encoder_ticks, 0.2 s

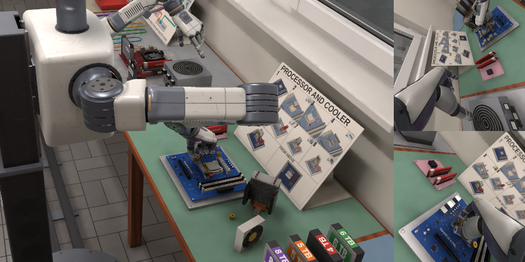R joints 94 21 -129 127 -152 67 -68, 410 -31 50, 0 -1 -100, 95 31 0, 2, tips 15 34 125, 16 59 126, 6 44 71, -10 40 63, -21 39 57. L joints 31 51 -3 112 78 -90 -47, 519 319 242, 32 12 -94, -34 94 0, 65, tips 15 7 124, 15 -101 125, 6 -44 74, -10 -40 66, -21 -39 60. Torso joints 669. Camera -166 -1168 1008, 37 74 -56, 92 -39 8
3121,2287,577,3494,315,2807,1274,2,15,34,125,16,59,126,6,44,71,-10,40,63,-21,39,57,2396,2627,2008,3318,2938,1024,1512,65,15,7,124,15,-101,125,6,-44,74,-10,-40,66,-21,-39,60,669

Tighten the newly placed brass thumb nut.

3081,2253,625,3480,379,2943,1380,0,15,44,122,17,50,123,6,44,69,-10,40,61,-20,39,56,2396,2627,2008,3317,2938,1024,1512,64,15,7,124,15,-101,125,6,-44,74,-10,-40,66,-21,-39,60,669
